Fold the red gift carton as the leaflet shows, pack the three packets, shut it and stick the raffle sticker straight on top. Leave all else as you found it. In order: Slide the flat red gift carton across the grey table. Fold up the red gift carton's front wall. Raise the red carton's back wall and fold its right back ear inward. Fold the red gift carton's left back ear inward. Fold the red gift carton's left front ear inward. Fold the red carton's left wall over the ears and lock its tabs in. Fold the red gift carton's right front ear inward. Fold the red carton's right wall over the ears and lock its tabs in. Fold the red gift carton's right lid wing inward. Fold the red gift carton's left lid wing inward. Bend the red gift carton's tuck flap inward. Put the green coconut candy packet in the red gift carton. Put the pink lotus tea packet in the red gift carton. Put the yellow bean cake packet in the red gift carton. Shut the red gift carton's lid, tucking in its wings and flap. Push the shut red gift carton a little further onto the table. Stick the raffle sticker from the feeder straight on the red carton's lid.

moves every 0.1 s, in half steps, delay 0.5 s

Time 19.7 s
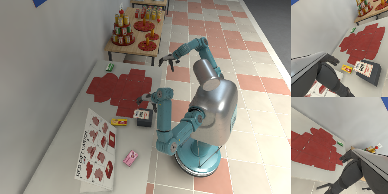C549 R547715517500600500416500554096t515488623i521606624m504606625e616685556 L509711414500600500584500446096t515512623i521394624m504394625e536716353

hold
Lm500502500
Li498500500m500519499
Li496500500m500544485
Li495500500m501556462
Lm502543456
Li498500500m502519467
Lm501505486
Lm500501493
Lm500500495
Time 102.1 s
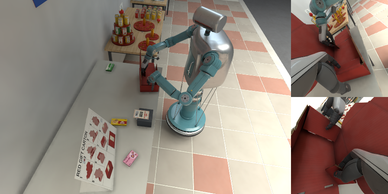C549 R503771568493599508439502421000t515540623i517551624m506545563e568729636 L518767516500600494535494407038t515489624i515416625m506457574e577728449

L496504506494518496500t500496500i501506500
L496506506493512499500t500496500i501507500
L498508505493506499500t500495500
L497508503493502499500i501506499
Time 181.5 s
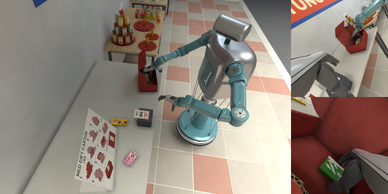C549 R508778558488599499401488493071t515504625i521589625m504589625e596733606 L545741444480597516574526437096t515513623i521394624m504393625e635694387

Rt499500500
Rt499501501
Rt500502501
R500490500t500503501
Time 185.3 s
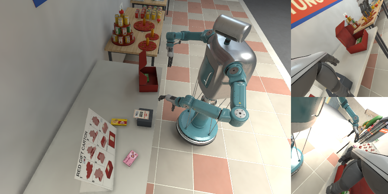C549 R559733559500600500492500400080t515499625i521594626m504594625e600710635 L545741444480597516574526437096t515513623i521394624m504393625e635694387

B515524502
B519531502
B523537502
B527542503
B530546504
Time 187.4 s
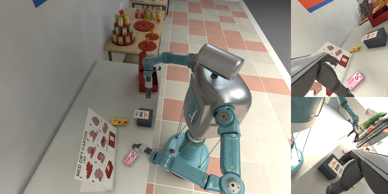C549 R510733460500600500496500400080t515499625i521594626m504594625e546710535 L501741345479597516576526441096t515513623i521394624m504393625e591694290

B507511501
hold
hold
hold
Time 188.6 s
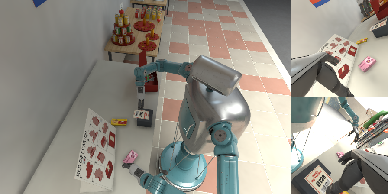C549 R500733439500600500497500400080t515499625i521594626m504594625e537710517 L492741324479597515577526441096t515513623i521394624m504393625e584694272

L472554600489496485500t500499499i500504500m500504500
L471552597488496486500t500502498i500503499m500504499
L473548591490498487500t500499499i500505499m500504500
L477542579491498489500m500505500
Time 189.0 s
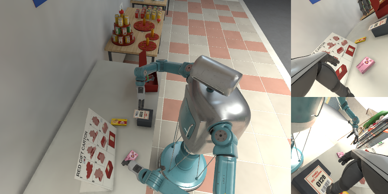C549 R500733439500600500497500400080t515499625i521594626m504594625e537710517 L489747334485598511579519441096t515507624i521397625m504395625e573702277

L487526547m500505500
Lt500493501i500501501m500502500
L500500500t500499500i501500500m500502500
hold
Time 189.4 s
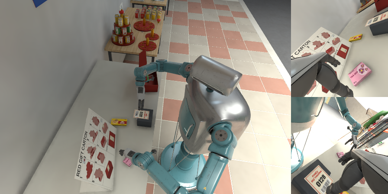C549 R500733438500600500497500400080t515499625i521594626m504594625e537710517 L483758354496600503581505442085t515502624i521404627m504401625e555712291

Li500500499
L507520497t500502500i500499500m500499500
L520554492m500499500
L522576491e523522497
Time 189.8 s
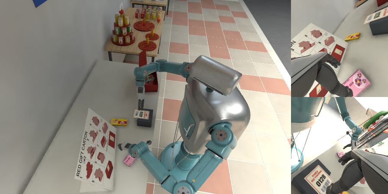C549 R500733438500600500497500400080t515499625i521594626m504594625e537710517 L481763362500600500582500443077t515497625i521406626m504405625e551715296

L513572495
L504554498t500495500i500505500m500506500
L500536500t500489500i500510500m500511500
L500518500t500489500i500511500m500512500
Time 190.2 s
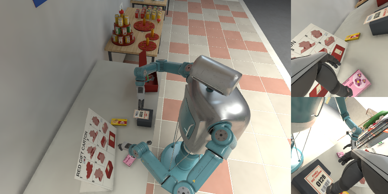C549 R500733439500600500497500400080t515499625i521594626m504594625e537710517 L483767362500600500582500443080t515500624i521406626m504405625e553717296

Lt500499500i500499500m500501500
Lt500495500i500502500m500501500
Lt500497500i500503500m500502500
Lt500491500i500510500m500510500
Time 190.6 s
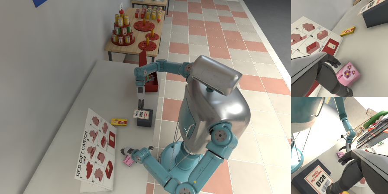C549 R500733439500600500497500400080t515499625i521594626m504594625e537709517 L484779361500600500582500443071t515496625i521410626m504410625e555720297

Lt500491500i500510500m500510500
Lt500498500i500501500m500501500
Lt500493499i500501499m500499499
Lt501489499i500502499m500500499
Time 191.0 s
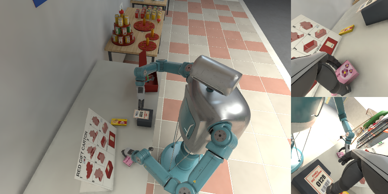C549 R500733439500600500497500400080t515499625i521594626m504594625e537709517 L485780361500600500582500443062t515491625i521414626m504414625e555721297

Li500504499m500502499
Lt500490499i499508500m500506500
hold
Lm500506499
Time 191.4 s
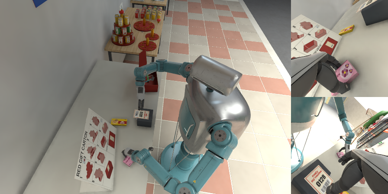C549 R500733439500600500497500400080t515499625i521594626m504594625e537709517 L485780361500600500582500443053t515488625i521420626m504420626e555721297

Lt500490499i500507499
hold
R493504499 L500496500
R462526492 L500480500
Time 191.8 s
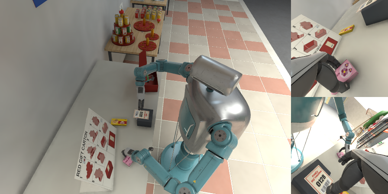C549 R500733439500600500497500400080t515499625i521594626m504594625e537709517 L485780361500600500582500443052t515485625i521419625m504419625e555721297

R427550487 L499456498
R408562482 L497430499
R405562481 L498418501
R406562483 L501438502
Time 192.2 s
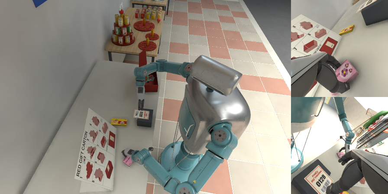C549 R500733439500600500497500400080t515499625i521594626m504594625e536710516 L485780361500600500582500443051t515486625i521420625m504420625e555721297

R404564483 L502470499
R404564482 L500490500
R406560483
R427548485
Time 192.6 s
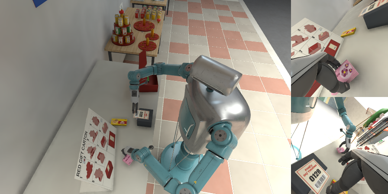C549 R483745435501600500497500400080t515499625i521594626m504594625e530714506 L484767361499600500582500443051t515486625i521420625m504420625e554716294

R448534489
R472516494
hold
R498500501501500502500
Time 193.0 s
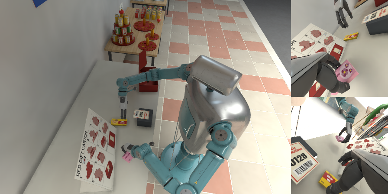C549 R465756432501600500497500400080t515499625i521594626m504594625e521716491 L485763361500600500582500443051t515486625i521420625m504420625e554715294

hold
hold
R507538501500498500500
R512574502
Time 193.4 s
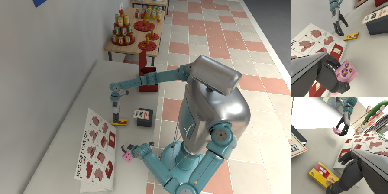C549 R456763430501600500497500400080t515499625i521594626m504594625e518714483 L485763361500600500582500443051t515486625i521420625m504420625e554715294

R512582502500498500500
R504564500t500502500i500498500m500497500
R502542499t500508500i500492500m500492500
R502524499t500511500i500489500m500488500
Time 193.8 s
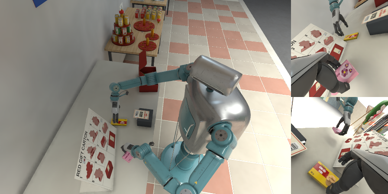C549 R456765431500600500497500400080t515499625i521594626m504594625e518715483 L485763361500600500582500443051t515486625i521420625m504420625e554715294

Rt500511500i500489500m500489500
Rt500504500i500496500m500495500
Rt500503500i500497500m500497500
Rt500507500i500495500m500495500
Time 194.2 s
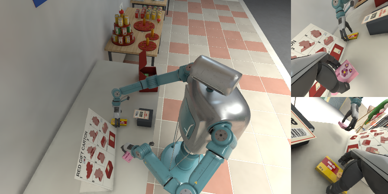C549 R458779431500600500498500400075t515501625i521591626m504591625e520720479 L485763361500600500582500443051t515486625i521420625m504420625e554715294

Rt500509500
Rt500499500i500495500m500498500
Rt500502500i500498500
Rt500506499i500496499m500498499
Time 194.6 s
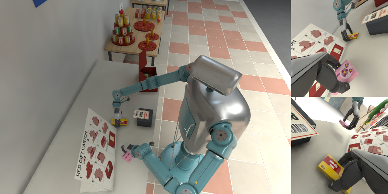C549 R458780431500600500498500400056t515510625i521582626m504582625e520720479 L485763361500600500582500443051t515486625i521420625m504420625e554715294

Rt501512499i500495499m500497499
Rt501511499
R500500500t501512498i500493499m500495499
hold
Rt500511499
hold
R500496500 L504494500
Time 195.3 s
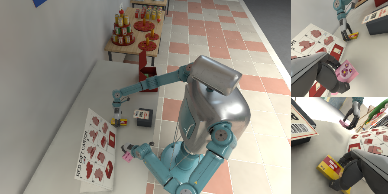C549 R458780431500600500498500400049t515514624i521579625m504579625e520720479 L485763361500600500582500443051t515486625i521420625m504420625e554715294

R500478500 L528464504
R500456500 L551432507
R502430499 L557426507
R508414499e496476536 L545442505
R530414494 L525466503
R559424491
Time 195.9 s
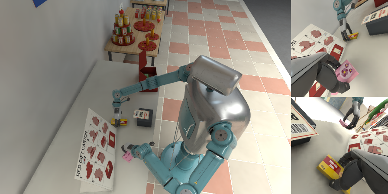C549 R458779431500600500498500400049t515514624i521578625m504579625e520720480 L487761361500600500582500443051t515486625i521420625m504420625e554714293

R585444501
R598458516
R607470527
R608472531
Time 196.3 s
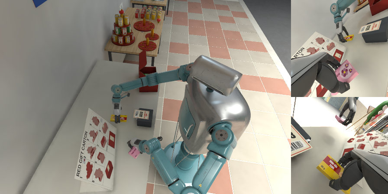C549 R462761430500600500498500400049t515514624i521578625m504579625e520716487 L496748362499600500582500443051t515486625i521420625m504420625e556710289

R607474533
R599478530
R564486519
hold
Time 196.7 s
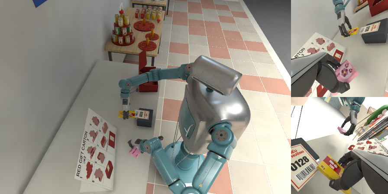C549 R482752433499600500498500400049t515514624i521578625m504579625e529718503 L496748362500600500582500443051t515486625i521420625m504420625e556710288

hold
R498500501
hold
hold
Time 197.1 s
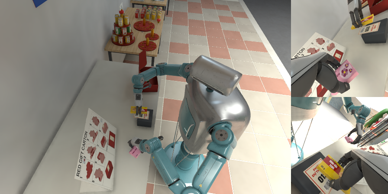C549 R499748438499600500498500400049t515514624i521578625m504579625e540716516 L496748363500600500582500443051t515486625i521420625m504420625e556710289

B499499500
B496495500
B490489499
B483480498
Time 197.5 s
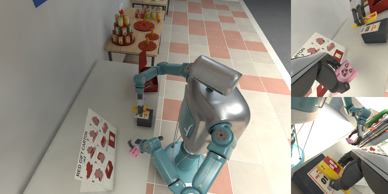C549 R499748438500600500498500400049t515514624i521578625m504579625e540715516 L496748362500600500582500443051t515486625i521420625m504420625e556710289

B476472497
Rt502511499 B470465497
Lt499489499 B465460497
B462455496
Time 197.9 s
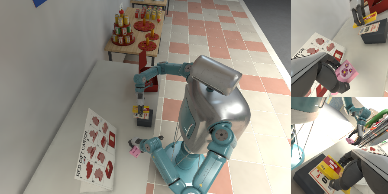C549 R500748440500600500498500400049t515514624i521578625m504579625e542715518 L497749365500600500582500442051t515486625i521420625m504420625e558710291

B459452496
B457450496
B456450496
B458451496
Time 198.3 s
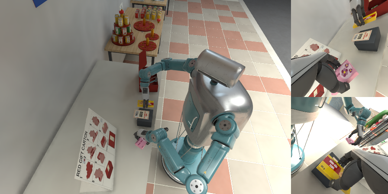C549 R511748457500600500497500400049t516514624i521578625m504578625e553715535 L508748382500600500581500442051t515486625i521420625m504420625e567710307

B460454496
B463458496
Rt500511499 B468462496
B473468497
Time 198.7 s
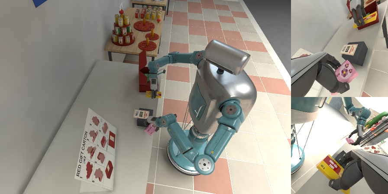C549 R530748486500600500496500400049t516514624i521578625m504578625e571715559 L525748410500600500580500441051t514486625i521420625m504420625e582710332

Lt501489499 B479476498
B486484499
B493492499
B498495500
